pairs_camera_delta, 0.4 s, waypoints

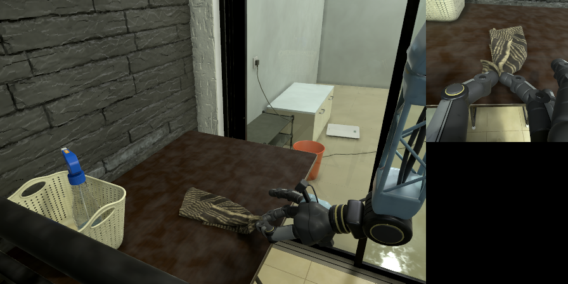R 129 202 763, -74 22 64, 54 -39 75, 0, tips 0 -10 176, 30 97 175, 0 13 178, -30 96 175. Camera 1299, -5 -90 -43

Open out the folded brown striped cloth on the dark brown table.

position x=+0 y=-1 z=+1 grip=+35 thumb thumb_x=+0 thumb_y=-21 thumb_z=-1 index index_x=+0 index_y=+28 index_z=-18 middle middle_x=+0 middle_y=+16 middle_z=+0 ring ring_x=+0 ring_y=+29 ring_z=-18
